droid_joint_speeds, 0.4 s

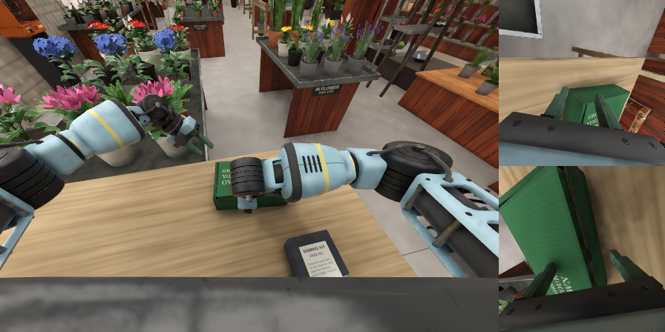R joints 99 14 -94 109 -128 89 4, 451 9 80, 38 2 -92, -92 -3 -38, 101. L joints 98 34 -80 65 -70 68 -154, 625 169 111, 4 -58 -82, 5 -81 58, 49. Torso joints 441. Base. Head 0 50. Camera 171 0 548, 64 0 -77, 0 -100 0

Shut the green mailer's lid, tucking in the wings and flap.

[-0.01, 0.00, -0.01, 0.00, -0.01, 0.00, 0.01, 0.09, 0.00, 0.02, 0.00, 0.01, 0.00, 0.00, 0.00, 0.55, 0.000, 0.000, 0.000, 0.000, 0.00, 0.00]
